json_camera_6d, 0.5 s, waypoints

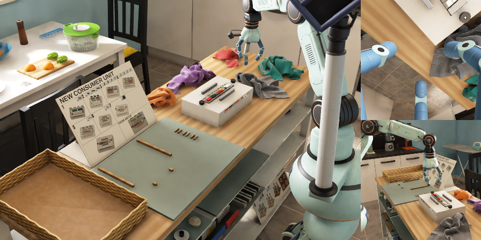R 305 -279 1936, 0 84 54, 34 -51 79, 68, tips 0 -42 146, 36 20 146, -36 21 146. Base. Camera 1074, 0 -84 -54
{"arm": {"position": [0.305, -0.279, 1.936], "rotation": [-0.940, -0.190, 0.285, 0.342, -0.510, 0.789], "gripper": 0.068, "thumb": [0.000, -0.042, 0.146], "index": [0.036, 0.020, 0.146], "middle": [-0.036, 0.021, 0.146]}, "base": [0.000, 0.000, 0.000]}

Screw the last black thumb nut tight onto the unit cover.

{"arm": {"position": [0.307, -0.283, 1.928], "rotation": [-0.938, -0.187, 0.291, 0.346, -0.505, 0.791], "gripper": 0.068, "thumb": [0.000, -0.042, 0.146], "index": [0.036, 0.021, 0.146], "middle": [-0.036, 0.021, 0.146]}, "base": [0.000, 0.000, 0.000]}
